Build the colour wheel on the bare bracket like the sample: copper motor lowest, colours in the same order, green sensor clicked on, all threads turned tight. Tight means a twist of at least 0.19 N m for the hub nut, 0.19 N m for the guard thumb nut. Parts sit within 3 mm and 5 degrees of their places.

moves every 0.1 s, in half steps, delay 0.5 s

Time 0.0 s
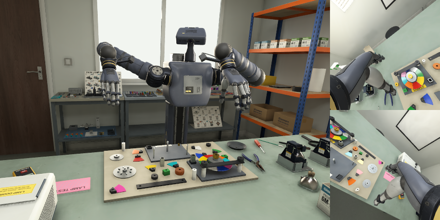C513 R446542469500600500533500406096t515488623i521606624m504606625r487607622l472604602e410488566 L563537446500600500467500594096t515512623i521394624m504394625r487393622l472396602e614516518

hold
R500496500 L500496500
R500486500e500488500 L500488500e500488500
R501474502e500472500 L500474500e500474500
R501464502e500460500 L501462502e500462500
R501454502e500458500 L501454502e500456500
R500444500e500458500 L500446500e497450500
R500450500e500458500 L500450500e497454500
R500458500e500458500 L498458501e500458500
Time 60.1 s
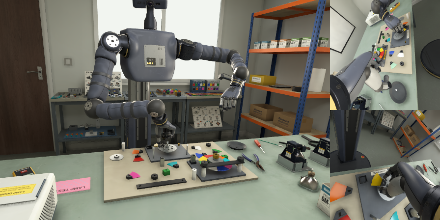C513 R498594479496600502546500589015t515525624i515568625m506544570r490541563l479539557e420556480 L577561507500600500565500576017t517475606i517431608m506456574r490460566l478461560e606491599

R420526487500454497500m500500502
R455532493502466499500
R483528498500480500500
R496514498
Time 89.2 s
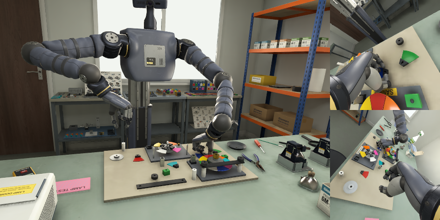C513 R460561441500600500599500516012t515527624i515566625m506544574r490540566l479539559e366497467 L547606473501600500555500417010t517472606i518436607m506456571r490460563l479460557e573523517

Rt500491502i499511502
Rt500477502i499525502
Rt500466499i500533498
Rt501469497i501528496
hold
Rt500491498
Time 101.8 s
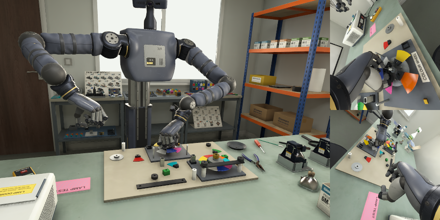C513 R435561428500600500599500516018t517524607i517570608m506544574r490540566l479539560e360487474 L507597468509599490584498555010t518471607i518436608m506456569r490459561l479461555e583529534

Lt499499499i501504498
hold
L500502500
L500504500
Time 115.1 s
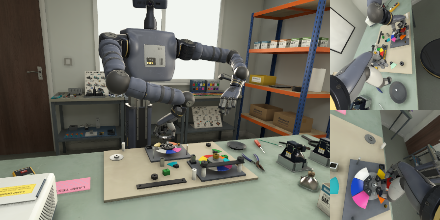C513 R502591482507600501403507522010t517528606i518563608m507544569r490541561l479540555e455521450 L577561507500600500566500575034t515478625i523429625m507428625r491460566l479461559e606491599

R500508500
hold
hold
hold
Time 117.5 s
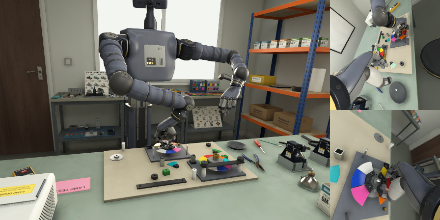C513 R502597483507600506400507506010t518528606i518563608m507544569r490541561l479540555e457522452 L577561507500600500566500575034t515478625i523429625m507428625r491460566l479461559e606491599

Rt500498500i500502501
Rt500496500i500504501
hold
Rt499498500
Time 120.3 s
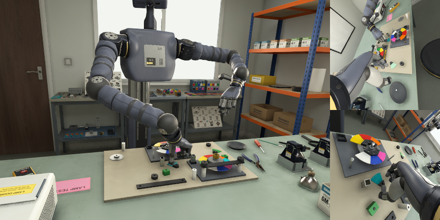C513 R515602445500600500559500581017t517524607i517569608m507544574r490541566l478539559e435529450 L577561507500600500566500575034t515478625i523429625m507428625r491460566l479461559e606491599

R500508500
R500516500499500498500
R500514500
R500510500
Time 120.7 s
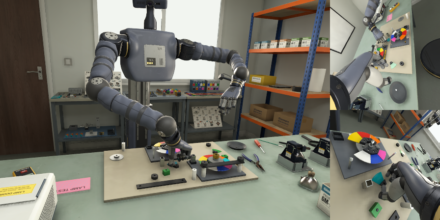C513 R515602445500600501559500581017t517524607i517569608m507544574r490541566l478539559e435529450 L577561507500600500566500575034t515478625i523429625m507428625r491460566l479461559e606491599

hold
hold
hold
Rt501505500i501495500
R499500498
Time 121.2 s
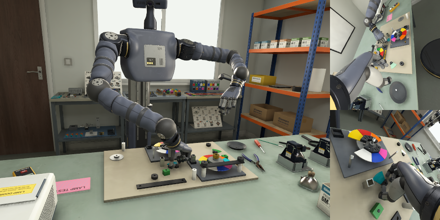C513 R515605445500600500559500581017t517524607i517569608m507544574r490541566l478539559e436530451 L577561507500600500566500575034t515478625i523429625m507428625r491460566l479461559e606491599

R500500497i501495500
Ri500495500
Rt500498499i500499499
Rt499499499i500498499m500500498r500500498l501500499
Rt500501499i501497499m500500497r500500497l501500497
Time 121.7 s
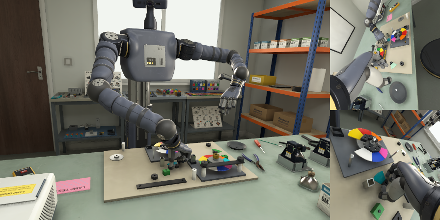C513 R515605445500600500559500581014t517526607i517567608m507544574r490541566l478539559e436530451 L577561507500600500566500575034t515478625i523429625m507428625r491460566l479461559e606491599

hold
Rt500502500m500500497r499500497
Rt500502500i500498500m500500497l500501498
hold
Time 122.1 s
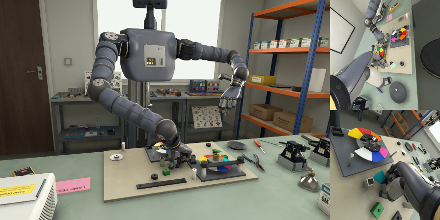C513 R515605445500600500559500581011t518528607i518564608m507544574r490541566l478539559e436530451 L577561507500600500566500575034t515478625i523429625m507428625r491460566l479461559e606491599

Rt500502500r500501499
Rt500502500i500498500
hold
Rt500502499
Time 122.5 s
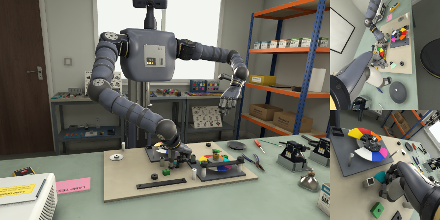C513 R515605445500600500559500581009t517529606i519561607m507544571r490540563l479539557e436530451 L577561507500600500566500575034t515478625i523429625m507428625r491460566l479461559e606491599

Ri500498499
hold
Rt500501500
hold
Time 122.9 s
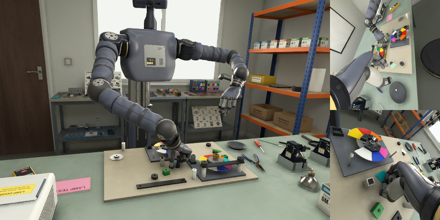C513 R515605445500600500559500581005t517531606i518559607m507544569r490541561l479540555e436530451 L577561507500600500566500575034t515478625i523429625m507428625r491460566l479461559e606491599

Ri500499500
Rt500502501i500498501m500500505r500499505l500499505
Rt500504501i500496501
hold
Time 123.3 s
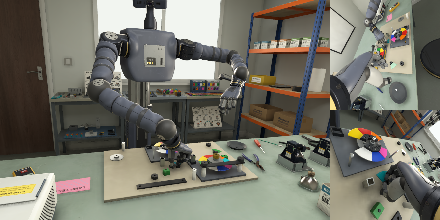C513 R515605445500600500559500581003t517533605i518558607m507544569r490541561l479540555e436530451 L577561507500600500566500575034t515478625i523429625m507428625r491460566l479461559e606491599

Rt500499500i500499500
Rt500501499i500499499m500500499r500500499l501500499
Ri500498499m500500498r500500497l501500497
Rt500502499m500500497
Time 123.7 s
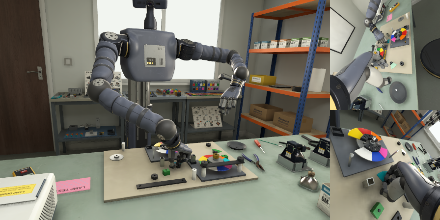C513 R515605445500600500559500581002t517533606i519557607m507544570r490541562l479540556e436530451 L577561507500600500566500575034t515478625i523429625m507428625r491460566l479461559e606491599

Rt500504500i500497500m499500502r500500501l500500501
Rt500504501
Rt500504501
Rt500499500m500500501
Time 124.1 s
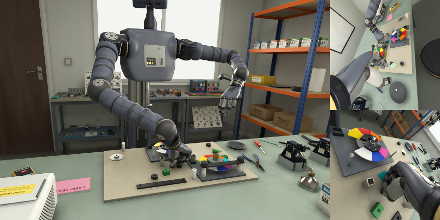C513 R515605445500600500559500581000t517536606i519554607m507544573r490540565l479539559e436530451 L577561507500600500566500575034t515478625i523429625m507428625r491460566l479461559e606491599

Rt500501499i500497499m500500498r500500498l500500498
Rm500500497r500500497
Rm500500497l501500497
Ri500498499m500500497r500501498l501501498
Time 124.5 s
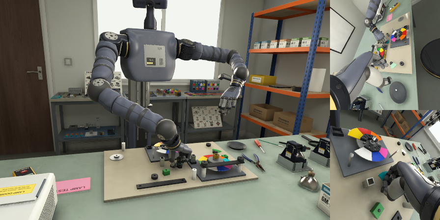C513 R515605445500600500559500581000t517540606i519552608m506543574r490540566l479539560e436530451 L577561507500600500566500575034t515478625i523429625m507428625r491460566l479461559e606491599

Rt500500499i500500499m500500499
Rt500494500i499508500m500500501r500500501l500500501
Rt500488500i498516500m500500502r500500502
Rt500486501i498517501m500500502r500499503
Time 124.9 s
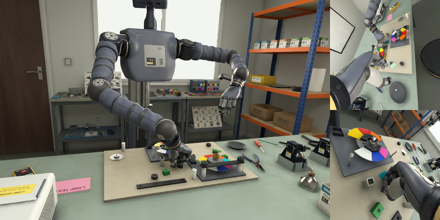C513 R515605445500600500559500581000t517539606i519551608m506543572r490540564l478539558e436530451 L577561507500600500566500575034t515478625i523429625m507428625r491460566l479461559e606491599

Rm500500502r500500502l500500502
Rm500500502r500500502
Ri500502500
hold
R498494501
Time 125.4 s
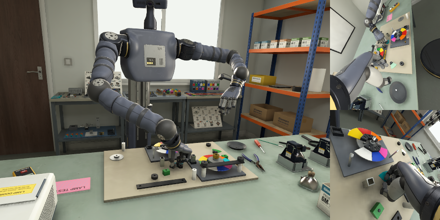C513 R515605445500600500559500581009t517529606i518564608m506543572r490540564l479539558e436530451 L577561507500600500566500575034t515478625i523429625m507428625r491460566l479461559e606491599

R498482501
R498480501
hold
R501498502
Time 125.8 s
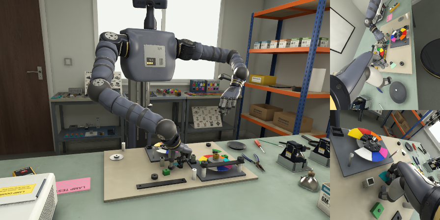C513 R515605445500600500559500581017t517524607i517569608m506543574r490540566l479539559e436530451 L577561507500600500566500575034t515478625i523429625m507428625r491460566l479461559e606491599

hold
hold
R504478502500504500500 L518500511
R510458507500512500500 L539500523
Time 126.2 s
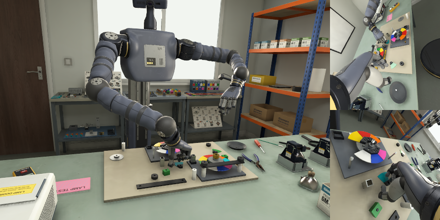C513 R515602445500600500559500581017t517524607i517569608m506543574r490540566l479539559e435529451 L577561507500600500566500575034t515478625i523429625m507428625r491460566l479461559e606491599

R536458528498526501500 L565500537
R563472551500540500500e506496498 L582500546
R583486565500550500500e522502503 L595500554
R591496569500556500500e534510509 L600502555
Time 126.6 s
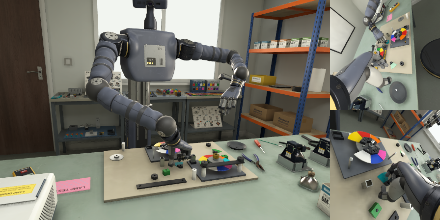C513 R515601445500600500560500580017t517524607i517569608m506543574r490540566l479539559e434529450 L579561508500600500566500575034t515478625i523429625m507428625r491460566l479461559e605491600

R594500573500560500500 L602502557
R594500573500562500500 L599500556
R594500573500562497500 L594498553
R592504571500558497500 L583500545
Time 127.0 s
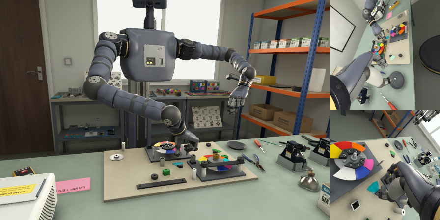C513 R525594452500600500576500565017t517524607i517569608m506543574r490540566l479539559e434527449 L593561516500600500566500575034t515478625i523429625m507428625r491460566l479461559e604488605

R584514562499554498500 L563500535
R570526550498548501500 L542500523
R540536530498532501500 L521500512
R514538512499518498500
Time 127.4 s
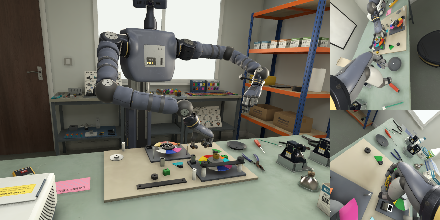C513 R545594468499600500597501526017t517524607i517569608m506543574r490540566l479539559e444530452 L615561528500600500566500575034t515478625i523429625m507428625r491460566l479461559e602485610

R500528500499508498500
hold
hold
hold
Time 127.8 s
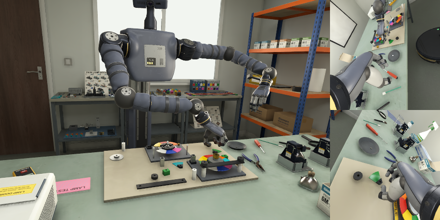C513 R562598481500600500599500489017t517524607i517569608m506543574r490540566l479539559e459539465 L627561535500600500566500575034t515478625i523429625m507428625r491460566l479461559e602485609

R500508500
R499516498
R499516498
R499510498
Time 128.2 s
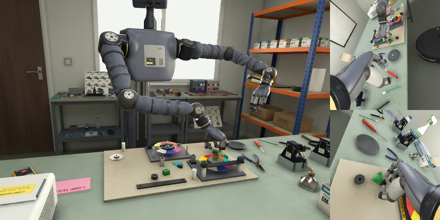C513 R563602481500600500599500484017t517524607i517569608m506543574r490540566l479539559e461542470 L627561535500600500566500575034t515478625i523429625m507428625r491460566l479461559e602485609

R500504500
hold
hold
hold
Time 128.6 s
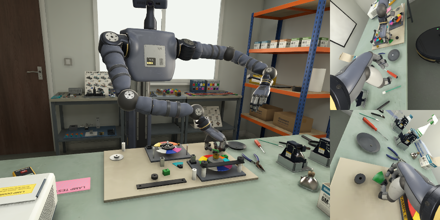C513 R563605481500600500599500484017t517524607i517569608m506543574r490540566l479539559e461542471 L627561535500600500566500575034t515478625i523429625m507428625r491460566l479461559e602486609

Rt500505500i500495500
hold
Ri500495500
Ri501495500
Rt500499499i500498499
Ri500498498m500500498r500500498l500500498
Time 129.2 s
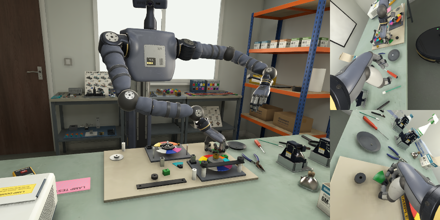C513 R563605481500600500599500484016t517525607i517569608m506543574r490540566l479539559e461543471 L627561535500600500566500575034t515478625i523429625m507428625r491460566l479461559e602485609

Rt501502498i501497498m500500497r500500497
Rt501503499l500500497
Ri500498500m500500497r500500497
Rt500501500
